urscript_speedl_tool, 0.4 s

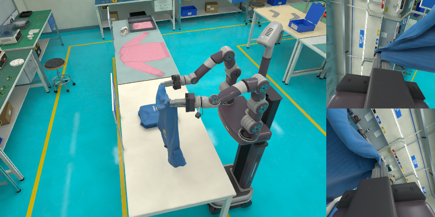R -44 917 1293, -97 2 -25, -10 -94 32, 5. L 11 790 940, -100 2 0, 2 100 1, 7. Base. Camera 1536, -3 66 75, 100 4 0

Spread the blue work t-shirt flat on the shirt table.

speedl(in_tool([0.000, 0.178, 0.014, 0.12, -0.11, -0.59]), a=5) # right
rq_move(255) # right
speedl(in_tool([-0.021, 0.038, -0.019, -0.07, -0.36, -0.01]), a=5) # left
rq_move(239) # left
set_base([0.000, 0.000, 0.000])
